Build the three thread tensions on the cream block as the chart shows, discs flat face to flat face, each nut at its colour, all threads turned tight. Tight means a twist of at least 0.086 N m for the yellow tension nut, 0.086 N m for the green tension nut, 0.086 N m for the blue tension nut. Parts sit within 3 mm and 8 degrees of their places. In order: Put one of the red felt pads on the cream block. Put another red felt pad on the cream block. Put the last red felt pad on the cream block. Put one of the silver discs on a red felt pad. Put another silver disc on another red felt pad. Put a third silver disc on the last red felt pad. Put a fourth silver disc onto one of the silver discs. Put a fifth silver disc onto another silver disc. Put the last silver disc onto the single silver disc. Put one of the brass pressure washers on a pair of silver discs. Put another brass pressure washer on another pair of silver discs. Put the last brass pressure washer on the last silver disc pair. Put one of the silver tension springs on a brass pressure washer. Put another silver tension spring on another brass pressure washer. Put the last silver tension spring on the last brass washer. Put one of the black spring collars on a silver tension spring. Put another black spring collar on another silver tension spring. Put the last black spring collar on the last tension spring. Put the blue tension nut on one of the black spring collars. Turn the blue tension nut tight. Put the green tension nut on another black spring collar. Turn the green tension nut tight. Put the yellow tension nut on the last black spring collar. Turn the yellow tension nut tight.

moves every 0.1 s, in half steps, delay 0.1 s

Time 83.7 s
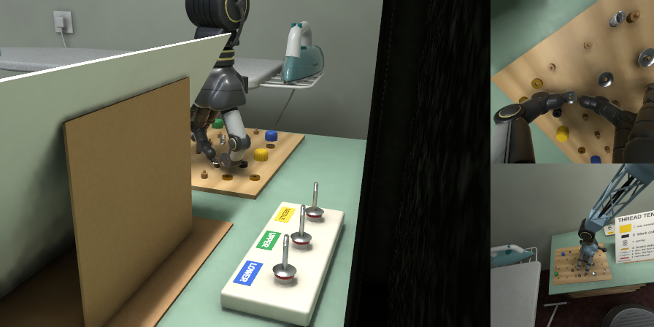C519 R487576458500600500440500580023t500474658i530625657m500521660r470625657e440411413

Rt500504500m500495500
Rt500504500m500495500
Rt500500499i500499501m500499499
Rt500501498i500494505m500497497r500496503
R500500500i500493506r500494506
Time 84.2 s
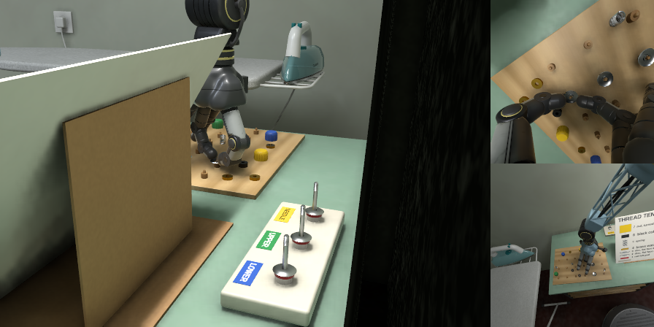C519 R487575458500600500440500580016t500477658i530624657m500517660r470624657e440410413

R500496500t500503499i500492506m500495499r500493506
R500490500i500492506r500492506
R500482500i500492506r500492506
R500474500i500492505
R498470499i500493504r500494504
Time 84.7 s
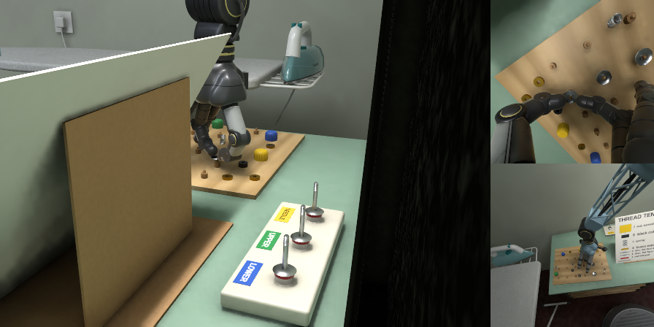C519 R487574458500600500440500580016t500477658i530613666m500516661r470614666e439409413

R498470499
R500480500
Ri500499501m500495497r500497502
hold
hold
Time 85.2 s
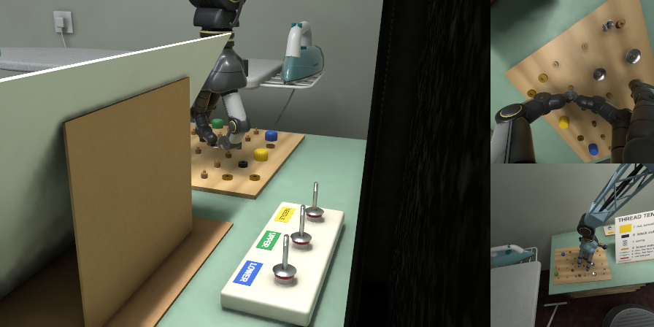C519 R487568458500600500440500580016t500477658i530606670m500516661r470607670e435406411

R506486496
R518472488
R539468476
R563474462
R581482451
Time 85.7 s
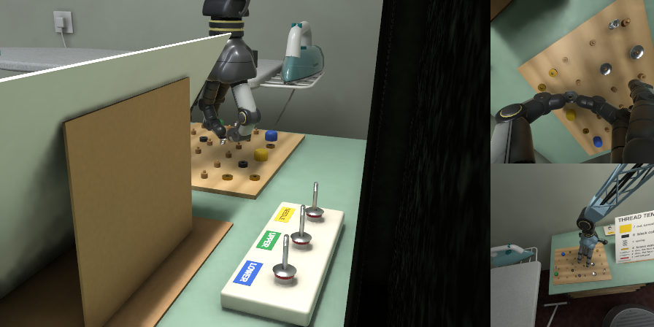C519 R493563455500600500440500580016t500477658i530606671m500516661r470606671e434405409

R588488445
R583494443500502500500
R569496439
R555496431501504498500
R543494418499506497500
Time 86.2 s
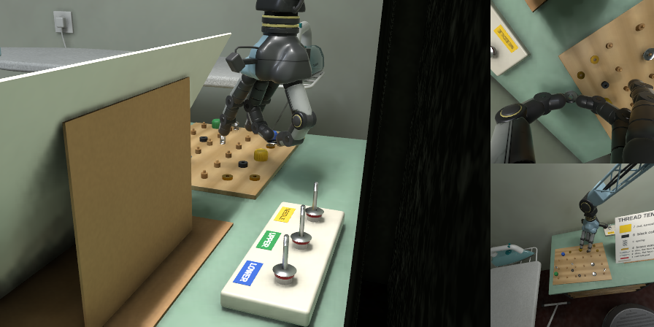C519 R514560440499600500440499580015t500477658i530606671m500516661r470606671e438414399

R531494406498508499500
R520492397500510500500
R506492384500512500500e475506438
R495492373499514497500
R486492371499514497500
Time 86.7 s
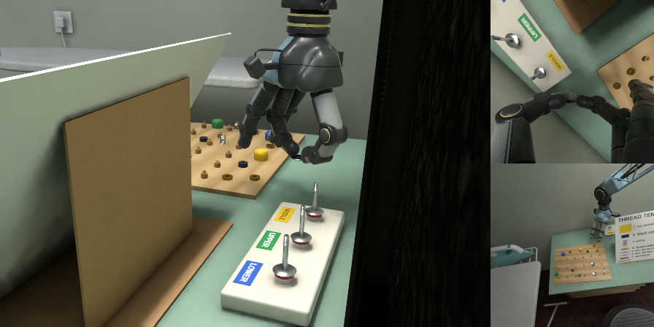C519 R520559413499600500448500585015t500477658i530606671m500516661r470606671e435417386

R478492372500514500500
R475492370500516500500
R474494372500514500500
R475494384500512500500
R478496398499510502500
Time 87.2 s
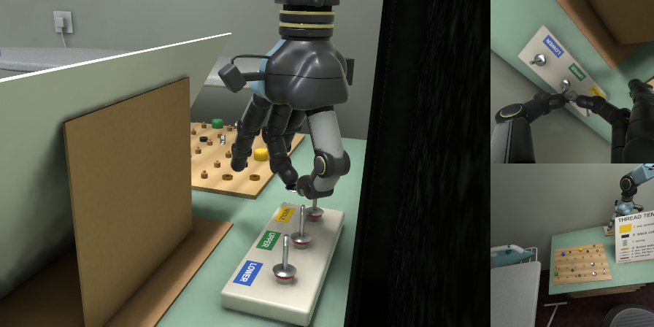C519 R515557379500600500459500591015t500477658i530606671m500516661r470606671e425416371

R483500416497506501500
R486506434498504499500
R491512457
R494516473500502500500
R498510490
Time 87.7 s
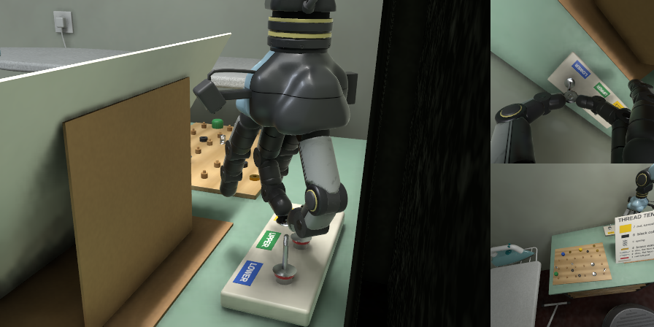C519 R511558361500600500464500593015t500477658i530606671m500516661r470606671e419417362

R499504497
hold
hold
hold
R500502500
R500506500
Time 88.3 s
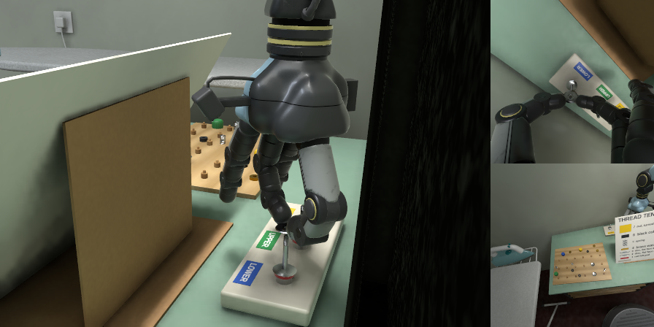C519 R511559360500600500464500593015t500477658i530606671m500516661r470606671e420418361

R500508500
R499506502
R499504502
hold
R500504500
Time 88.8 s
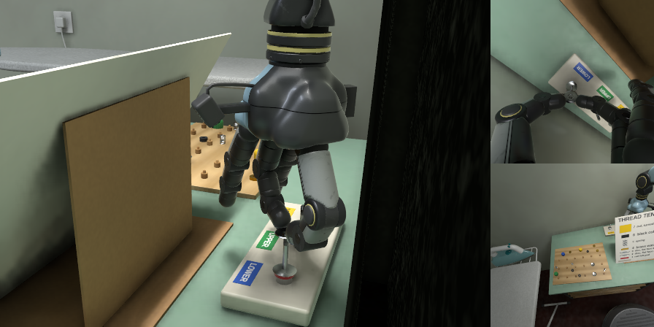C519 R511561360500600500464500593015t500477658i530606671m500516661r470606671e420419361

R500504500
R500504500
R500504500
R500508500
R500510500
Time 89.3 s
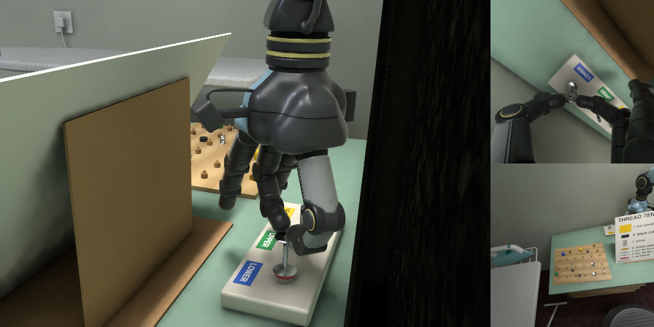C519 R511562360500600500464500593015t500477658i530606671m500516661r470606671e420420361

R500510500
R500510500
R500510500
R500500500
hold
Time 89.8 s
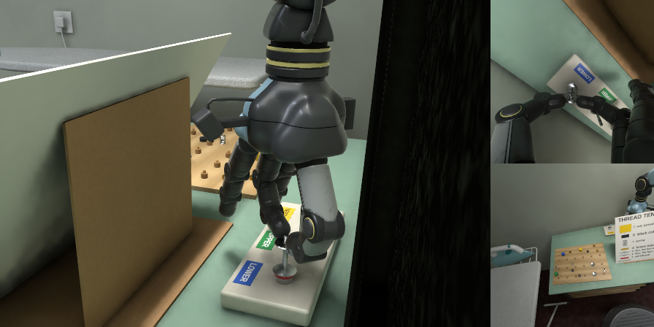C519 R511564360500600500464500593016t500477658i530606671m500516660r470606671e421421361

hold
hold
hold
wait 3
R500502500
R500508500
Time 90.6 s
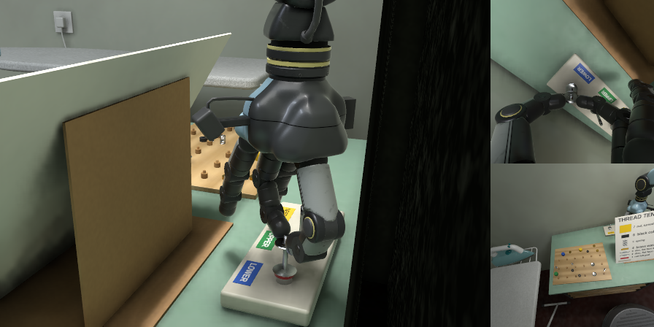C519 R511564360500600500464500593016t500477658i530606671m500516660r470606671e421421361

R500512500
R500516500
R500516500
R500510500
R500510500
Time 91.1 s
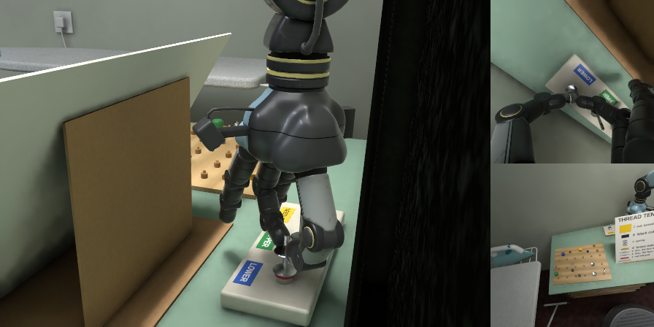C519 R511566360500600500464500593015t500477658i530606671m500516660r470606671e422422361

R500512500
R500510500
R500510500
R500510500
R500508500
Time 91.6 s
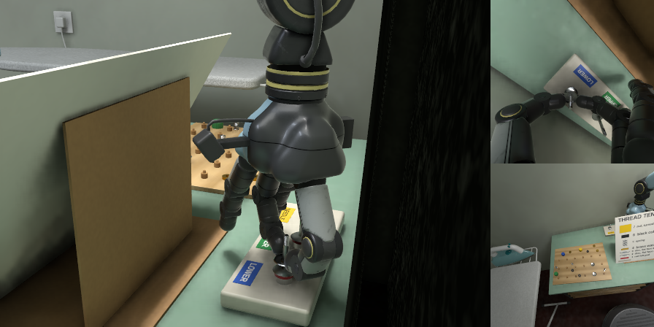C519 R511569360500600500464500593016t500477658i530606671m500516660r470606671e423424360

R500506500
hold
hold
hold
Rt500502499m500496498
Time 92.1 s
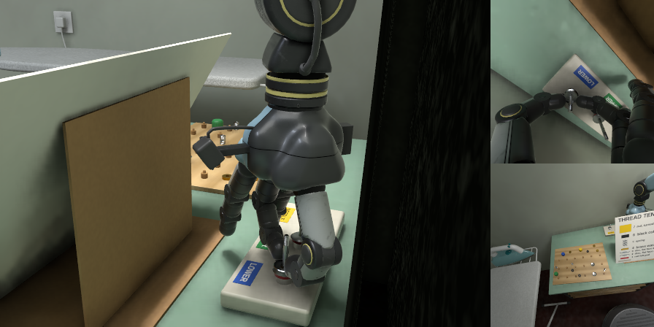C519 R511571360500600500464500593016t500477658i530606671m500516660r470606671e424425360

R500498500t500501500m500499500
R500496500t500499500m500501500
R500494500
R500482500t500498500m500501500
R500466500t500497500i500504497m500504500r500504497
R499448502t500495500i500511492m500508500r500511492
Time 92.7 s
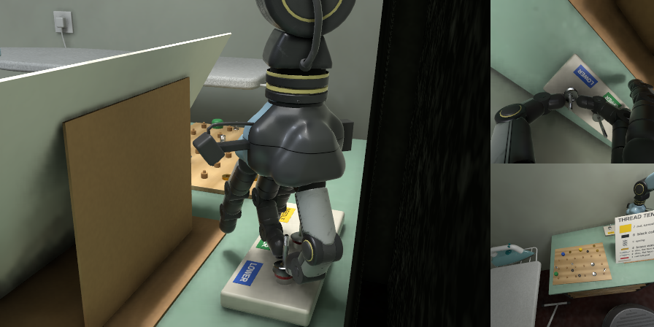C519 R511569360500600500464500593017t500476658i530606671m500517660r470606671e423424360

R500440511500498500500t500492500i500513491m500510500r500514490
R503446532500494500500t500491500i500511493m500511500r500512491
R505458557500488500500t500494500i500508494m500507500r500508494
R510478586499478502500t500497500i500505496r500505496
R511494608499468502500
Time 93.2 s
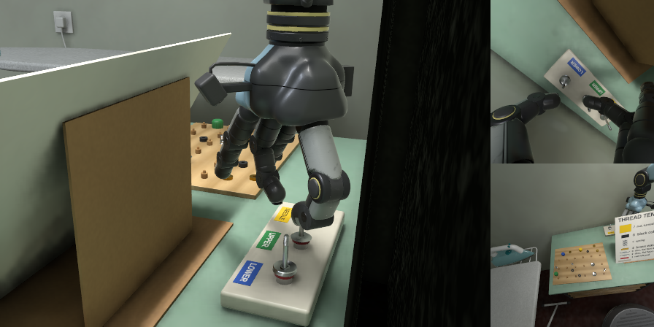C519 R511556367501600500460500592039t500467658i530621660m500530660r470622660e419415365

R513504622502460501500i500502498r500501499
R512508626502454501500i500501499
R512510626500448500500t500501500
R510512629500446500500r500502498e534514533
R508512629500444500500
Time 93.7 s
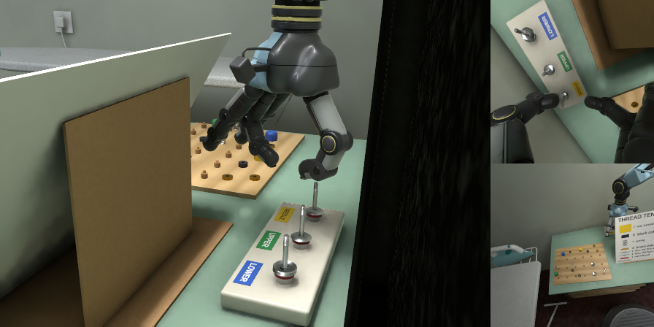C519 R514556398500600500429500570041t500466658i530624657m500531660r470623659e427414375

R505510625500444500500
R499510624502446501500
R492510617502448501500
R479510600500452500500
R463508588500458500500
